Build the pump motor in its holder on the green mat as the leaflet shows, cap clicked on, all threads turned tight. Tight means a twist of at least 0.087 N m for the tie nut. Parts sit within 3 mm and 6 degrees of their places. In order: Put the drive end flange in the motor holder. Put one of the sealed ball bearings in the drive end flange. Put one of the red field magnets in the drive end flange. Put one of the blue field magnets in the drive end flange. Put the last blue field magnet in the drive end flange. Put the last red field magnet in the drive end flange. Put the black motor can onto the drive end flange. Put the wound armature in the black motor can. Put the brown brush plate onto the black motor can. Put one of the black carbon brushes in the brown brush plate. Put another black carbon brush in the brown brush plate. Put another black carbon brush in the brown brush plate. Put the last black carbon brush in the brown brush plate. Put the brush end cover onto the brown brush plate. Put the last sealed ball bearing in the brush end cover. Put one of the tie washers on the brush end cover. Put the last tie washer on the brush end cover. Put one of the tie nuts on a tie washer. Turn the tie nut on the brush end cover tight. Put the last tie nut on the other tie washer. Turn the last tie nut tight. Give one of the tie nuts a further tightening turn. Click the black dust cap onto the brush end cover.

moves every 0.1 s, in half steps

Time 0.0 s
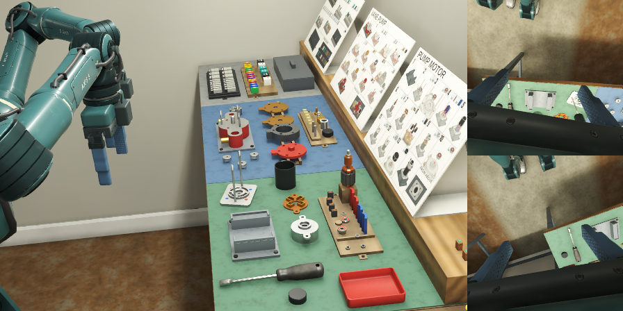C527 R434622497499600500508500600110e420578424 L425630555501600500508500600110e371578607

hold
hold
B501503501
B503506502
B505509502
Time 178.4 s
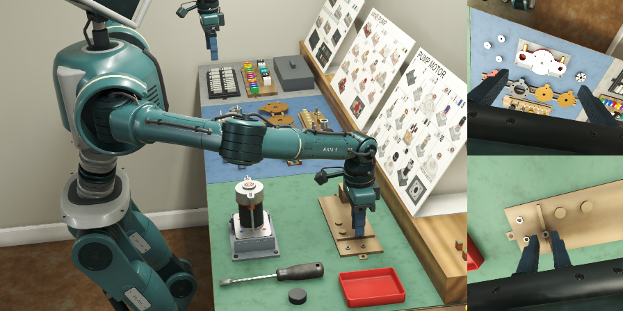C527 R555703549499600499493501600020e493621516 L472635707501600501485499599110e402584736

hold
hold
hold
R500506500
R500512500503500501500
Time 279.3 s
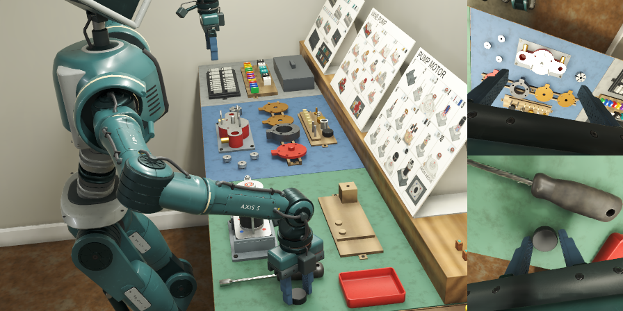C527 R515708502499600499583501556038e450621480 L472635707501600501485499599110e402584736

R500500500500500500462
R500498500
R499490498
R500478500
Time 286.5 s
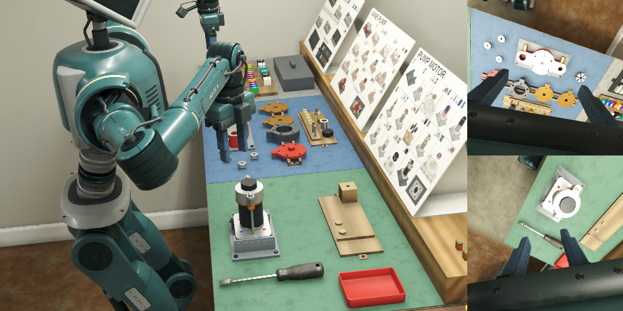C527 R487644543500600500566500575048e451611481 L472635707501600501485500599110e402584736

R493498479
R497500492
hold
hold
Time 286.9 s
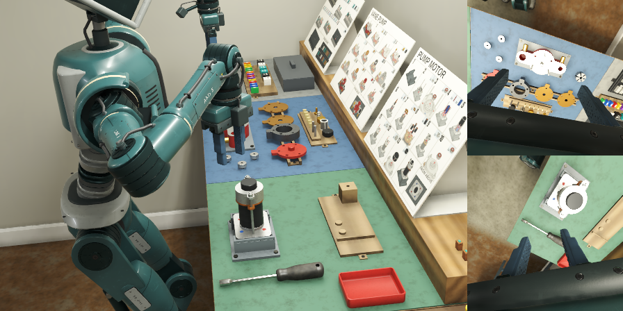C527 R486643541500600500566501575048e449612480 L472635707501600501485500599110e402584736

hold
hold
hold
hold
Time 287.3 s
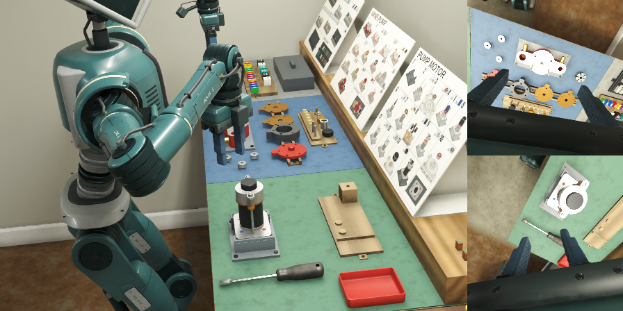C527 R486643541500600499566501575048e449612480 L472635707501600501485499599110e402584735

hold
hold
hold
hold
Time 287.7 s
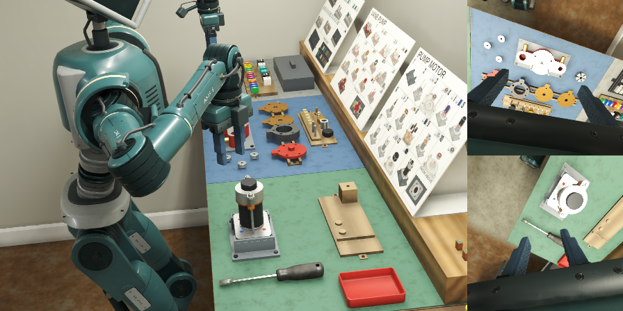C527 R486643541500600499566501575048e449612480 L472635707501600501485499599110e402584735

done
